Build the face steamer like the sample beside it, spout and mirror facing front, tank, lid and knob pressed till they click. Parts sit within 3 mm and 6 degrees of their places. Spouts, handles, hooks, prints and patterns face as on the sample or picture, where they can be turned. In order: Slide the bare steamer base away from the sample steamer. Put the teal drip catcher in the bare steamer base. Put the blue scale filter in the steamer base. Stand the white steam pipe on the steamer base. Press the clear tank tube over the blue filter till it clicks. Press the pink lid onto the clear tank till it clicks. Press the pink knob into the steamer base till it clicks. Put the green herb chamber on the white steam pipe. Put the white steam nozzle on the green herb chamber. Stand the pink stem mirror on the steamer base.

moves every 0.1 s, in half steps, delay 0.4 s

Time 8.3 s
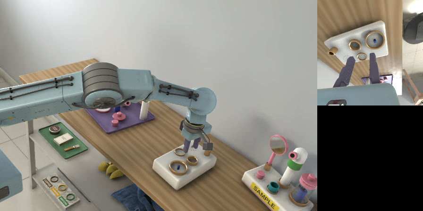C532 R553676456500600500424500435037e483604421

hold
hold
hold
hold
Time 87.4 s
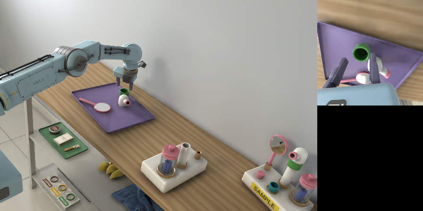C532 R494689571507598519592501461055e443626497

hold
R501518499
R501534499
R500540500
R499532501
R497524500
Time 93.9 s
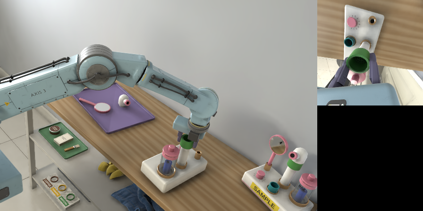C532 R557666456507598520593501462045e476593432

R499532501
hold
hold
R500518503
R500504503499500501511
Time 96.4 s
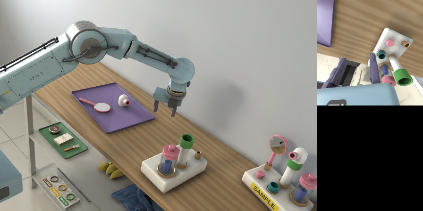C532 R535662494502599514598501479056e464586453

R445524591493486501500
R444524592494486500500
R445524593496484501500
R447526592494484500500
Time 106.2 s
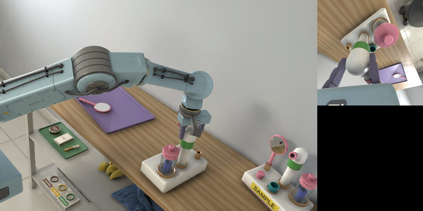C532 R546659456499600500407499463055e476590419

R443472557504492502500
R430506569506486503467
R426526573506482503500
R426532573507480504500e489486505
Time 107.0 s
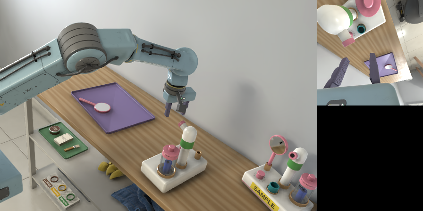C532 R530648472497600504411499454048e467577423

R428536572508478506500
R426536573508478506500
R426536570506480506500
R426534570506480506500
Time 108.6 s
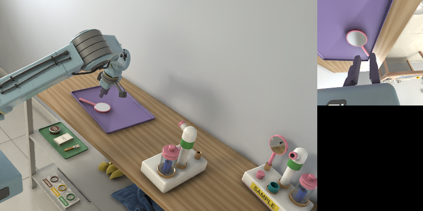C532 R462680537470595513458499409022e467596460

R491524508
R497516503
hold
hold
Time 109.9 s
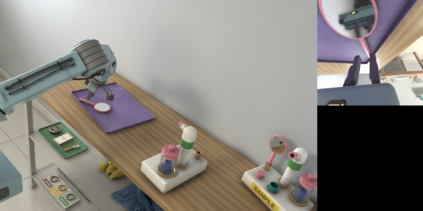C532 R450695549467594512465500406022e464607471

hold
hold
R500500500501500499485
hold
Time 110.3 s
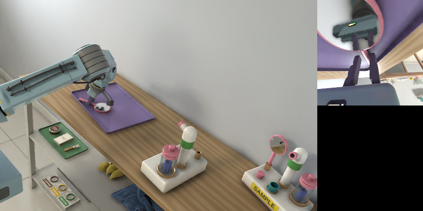C532 R451701549467594512465499406022e465612473

hold
hold
hold
hold
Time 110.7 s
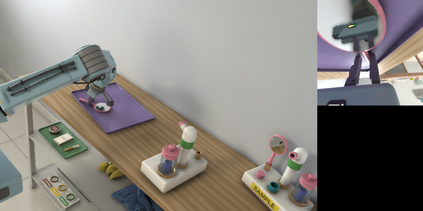C532 R451702550468594512465500406012e464612473

R501496499
R510476493
R526454484499502499500
R553448466496504490500
R576454450492506480500
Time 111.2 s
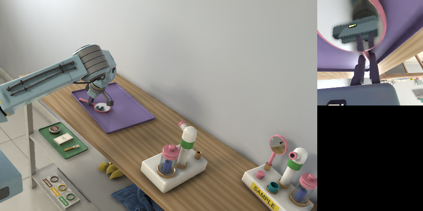C532 R451701550468594512465500406012e464612473

R585464444489508474500e497448467
R585472444487510469500e491452479
R585476444485512467500
R585476444484512466500
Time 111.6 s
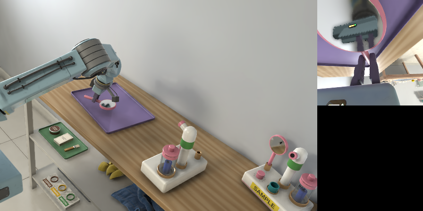C532 R462691543475596510462500407012e465602467

R585478444482512467500
R583478445482510467500
R585478444482510467500
R585478444481512468500
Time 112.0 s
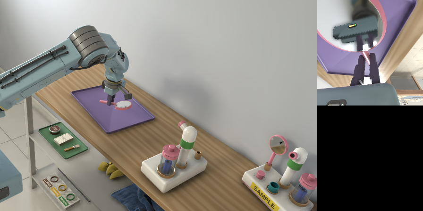C532 R478687532496600502456501410012e463594463

R583478443481512468500
R583476443481510468500
R583476443480510470500e497504508
R582476444477512470500e500512511
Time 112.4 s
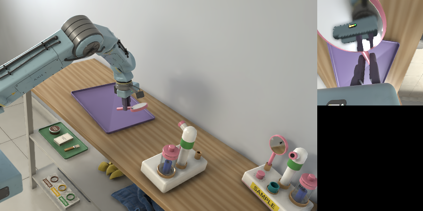C532 R497682519520597489448501414012e459588463

R582476444477512470500
R581476445478510471500
R582476444478510471500
R582476444475510471500
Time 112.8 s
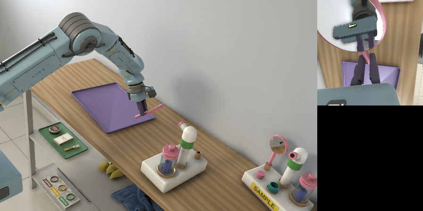C532 R518676505542586469440501420012e457587465

R579476444474510472500
R581474445475512474500
R581476445475512474500
R579480444475510474500
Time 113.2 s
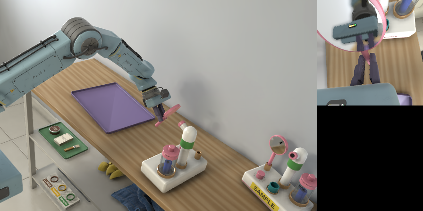C532 R533672494553571454434501425012e457590467

R583484443478508477500
R583490443481506483500
R563506456488504490500
R540518476
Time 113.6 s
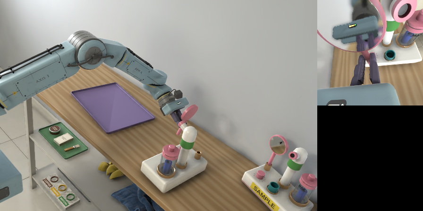C532 R551667481560549438428501431012e461601471

R520518489
R506514497
R499508501
hold
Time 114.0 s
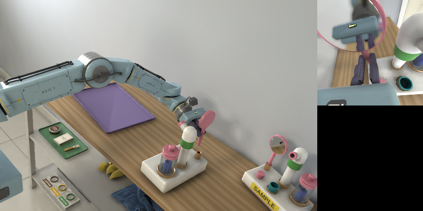C532 R567666470562535430425501434012e468616470

hold
hold
hold
R500502500499500499500
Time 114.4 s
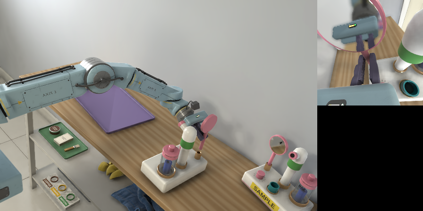C532 R568669469562535430425501434012e470620469

R499504499496500498500
R497508500
R497510500497500500500
R500510500e504506493
R500510500e504504493
R500510497
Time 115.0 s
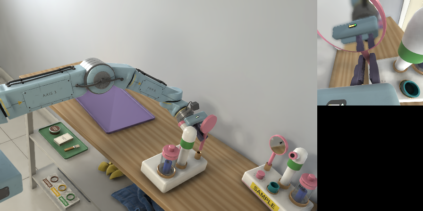C532 R568669469562534430425501434012e470621469

R500510500
R500510500
R500510500
R500512500
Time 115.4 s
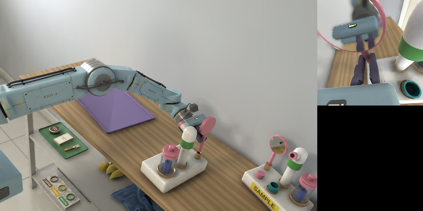C532 R568672469562533429425500434012e471622469

R500510500
R500508500
R500510500
R500510500
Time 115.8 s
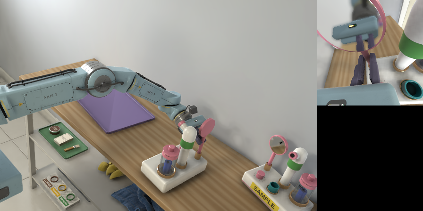C532 R568674469562533429425500434012e471623469

R500510500
R500512500
R500512500
R500510500
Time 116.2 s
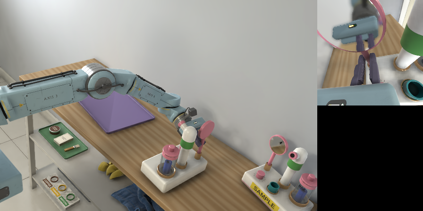C532 R568676469562533429425500434012e471625469

R500508500
R500510500
R500514500
R500518500
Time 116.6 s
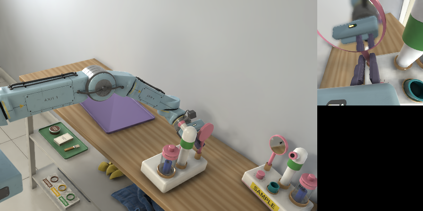C532 R568679469562533429425500434012e471627469

R501524501
R501526501
hold
hold
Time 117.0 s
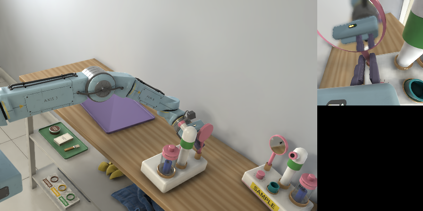C532 R568679469563532429425500434012e471628470

R501514499
R501502499503498506511
R500500500
hold
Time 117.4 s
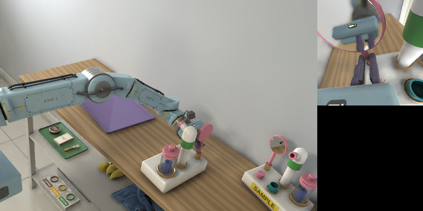C532 R568679469563531429425501434012e471629470

hold
hold
R497500497
R493498498
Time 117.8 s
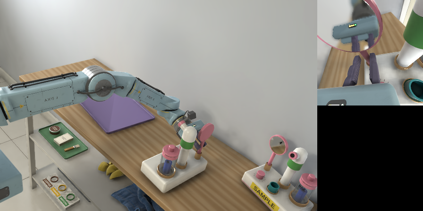C532 R568679469563533430425499433023e471627469

R483492514
R472480529
R474450530
R483420519
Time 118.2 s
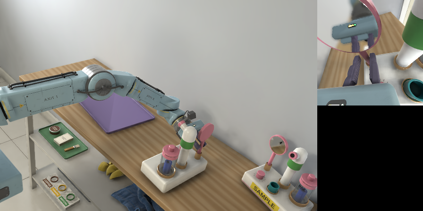C532 R567679469563534430425499433023e471625470

R491406508
R497402503500502500500
R499404499
R497402497e488446484
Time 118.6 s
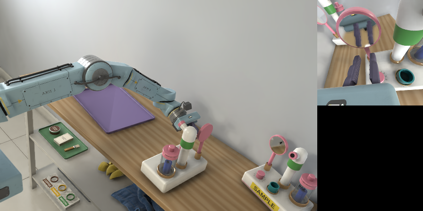C532 R562671474563534430426500433023e467620472

R483408494e481436483
R468414486
R448434480
R437452474
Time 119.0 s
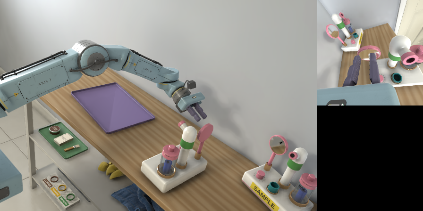C532 R561647475562534429425499434023e463604471

R445472477
R462484484
R482492492
R490496496
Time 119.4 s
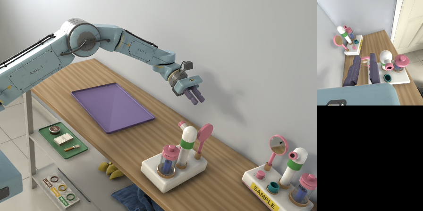C532 R553633472563533430425500433023e457590468

hold
R500500500
hold
hold
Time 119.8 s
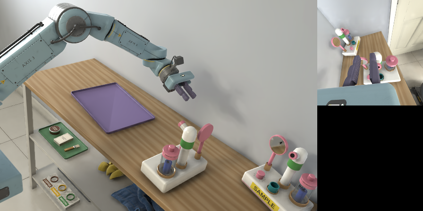C532 R546629469563533430425500433023e450580466

hold
hold
hold
hold
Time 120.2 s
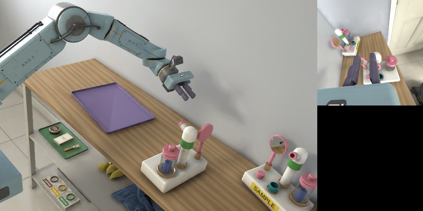C532 R545629469563533429425499434023e449579466

hold
hold
hold
hold
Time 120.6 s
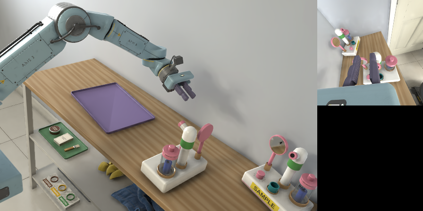C532 R545629468563533429425499434023e449579466

hold
hold
hold
hold
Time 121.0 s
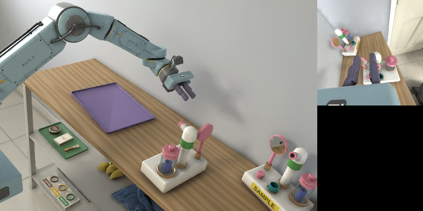C532 R545629469563533429425499434023e449579466

done
